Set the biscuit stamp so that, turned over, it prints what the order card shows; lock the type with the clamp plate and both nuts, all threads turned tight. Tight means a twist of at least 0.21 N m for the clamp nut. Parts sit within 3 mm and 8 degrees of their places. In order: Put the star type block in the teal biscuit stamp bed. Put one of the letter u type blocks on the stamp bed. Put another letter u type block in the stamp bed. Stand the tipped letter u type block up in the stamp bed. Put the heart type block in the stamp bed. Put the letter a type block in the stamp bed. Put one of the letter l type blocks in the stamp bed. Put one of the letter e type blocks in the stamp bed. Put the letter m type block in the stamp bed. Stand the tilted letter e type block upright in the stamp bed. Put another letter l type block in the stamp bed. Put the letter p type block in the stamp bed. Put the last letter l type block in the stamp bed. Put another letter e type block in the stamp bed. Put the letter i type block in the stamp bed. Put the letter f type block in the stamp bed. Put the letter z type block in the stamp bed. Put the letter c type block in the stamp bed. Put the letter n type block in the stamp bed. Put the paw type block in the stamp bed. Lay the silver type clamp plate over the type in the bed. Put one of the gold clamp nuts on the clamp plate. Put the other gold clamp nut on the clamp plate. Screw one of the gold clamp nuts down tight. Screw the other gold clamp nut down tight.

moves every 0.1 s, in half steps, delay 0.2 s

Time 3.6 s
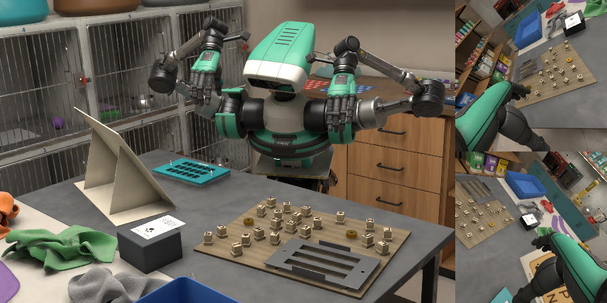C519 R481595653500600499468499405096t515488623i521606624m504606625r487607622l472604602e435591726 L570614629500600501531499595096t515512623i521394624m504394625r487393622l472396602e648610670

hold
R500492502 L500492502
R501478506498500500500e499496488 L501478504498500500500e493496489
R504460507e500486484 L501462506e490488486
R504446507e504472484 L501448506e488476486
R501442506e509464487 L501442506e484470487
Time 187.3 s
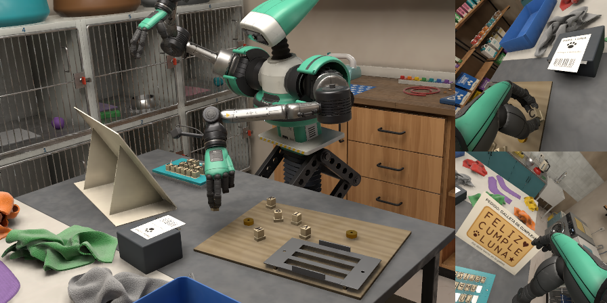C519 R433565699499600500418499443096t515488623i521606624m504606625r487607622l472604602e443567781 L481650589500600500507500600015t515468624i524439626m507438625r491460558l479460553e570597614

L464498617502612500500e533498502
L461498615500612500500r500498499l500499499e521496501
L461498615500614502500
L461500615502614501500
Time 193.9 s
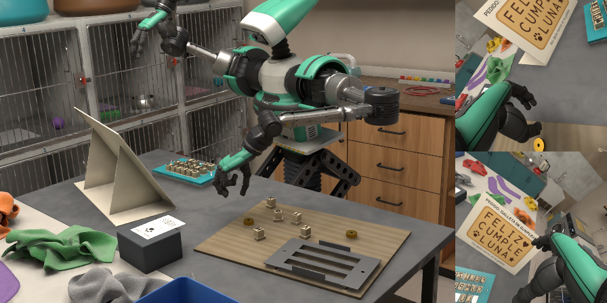C519 R433566699499600500418499443096t515488623i521606624m504606625r487607622l472604602e443567781 L498651592500600501600500507031t515476624i524430625m507431625r490460566l479461559e601601620

L553512393498434499500
L539514418500450498500
L527516444500466498500
L513512472498482499500
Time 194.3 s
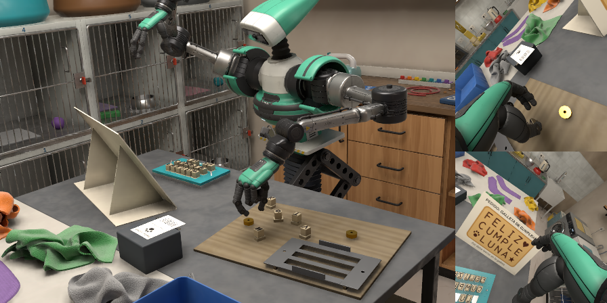C519 R433566699499600500418499443096t515488623i521606624m504606625r487607622l472604602e443567781 L509654570500600500587500550031t515476624i524430625m507431625r490460566l479461559e605601621

hold
L500500500
L498498500500500500500
hold
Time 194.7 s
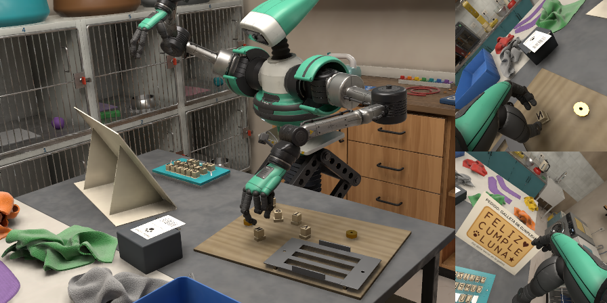C519 R433566699499600500418499443096t515488623i521606624m504606625r487607622l472604602e443567781 L511655566500600499582500557031t515476624i524430625m507431625r490460566l479461559e604601621

L498510499
L497532497502502500500
L497544497t500498500m499501500
L497542497t500493499i499502500m499503499r500499499l500500499
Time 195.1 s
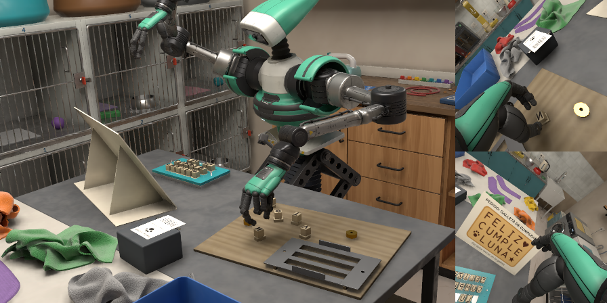C519 R433566699499600500418499443096t515488623i521606624m504606625r487607622l472604602e443567781 L511658566501600500582500557031t515476624i524430625m507431625r490460566l479461559e604601621

L500528498t500495500i500504500m500505500r500499500l500500501
Lt500492500i500509500m500510500
Lt500499500i501500500m500501500l500500501
Lt500492498i499503499m500503498r500500498l500499498
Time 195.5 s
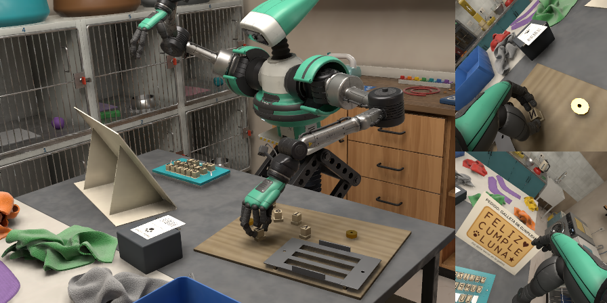C519 R433566699499600500418499443096t515488623i521606624m504606625r487607622l472604602e443567781 L511664565501600501583499556020t515470624i524434625m506436625r491459566l479461560e602602620

Lt501486495i499505498m500504497r500500497l501500497
Lt501485495i499507498m500507497l501500497
L500492500t501487496r499500497l501500497
L500478502i499507498r499500497
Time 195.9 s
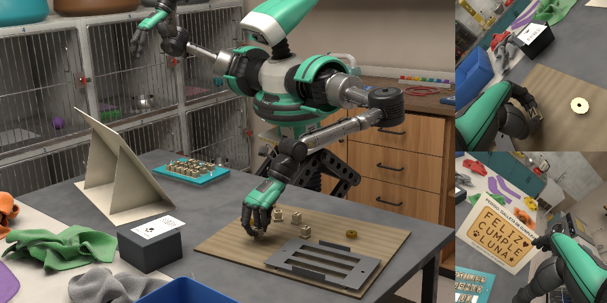C519 R433566699499600500418499443096t515488623i521606624m504606625r487607622l472604602e443567781 L511664565501600500583499556016t515467623i524435625m506437624r491459564l479461557e602602620

L496454509500506500500m499507497l500500498
L492430525500516500500r500500497l500500498
L482428550500534502500
L473452579500550500500t501487496m500507498r500499497l500499498
